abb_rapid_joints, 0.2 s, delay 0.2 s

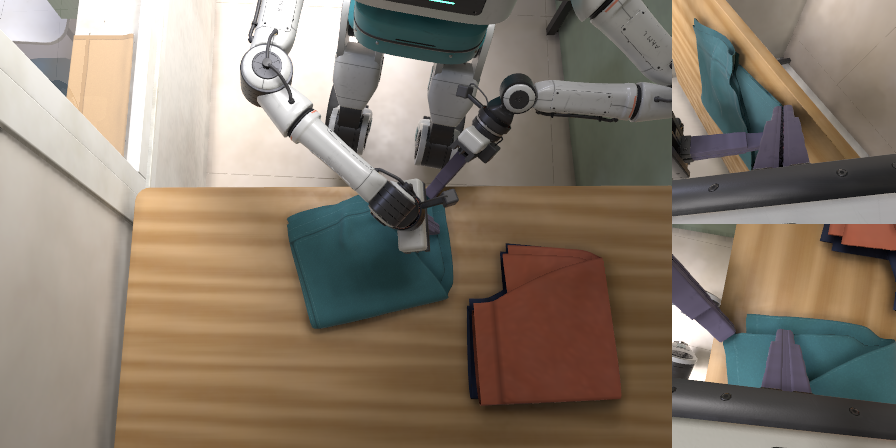R joints 90 4 -98 64 -66 68 -48, 490 107 20, -14 39 -91, 97 24 -5, 0. L joints 70 59 -97 143 -158 59 -24, 409 94 21, 61 -41 -68, -56 39 -73, 2. Torso joints 253. Base. Camera 818 -30 1193, -25 -5 -97, -20 98 0
T_ROB_R: MoveAbsJ [89.8,3.6,-98.2,63.7,-66.4,67.7,-48.4], vmax, fine, tool0;
T_ROB_R: g_MoveTo 0.0;
T_ROB_L: MoveAbsJ [70.4,58.9,-97.1,143.3,-157.9,59.0,-23.7], vmax, fine, tool0;
T_ROB_L: g_MoveTo 1.5;
Set_torso [253.0];
Set_base [0.0,0.0,0.0];

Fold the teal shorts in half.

T_ROB_R: MoveAbsJ [89.7,3.5,-98.3,63.6,-66.4,67.6,-48.4], vmax, fine, tool0;
T_ROB_L: MoveAbsJ [70.1,58.8,-97.2,143.7,-158.2,59.3,-23.6], vmax, fine, tool0;
T_ROB_L: g_MoveTo 0.0;
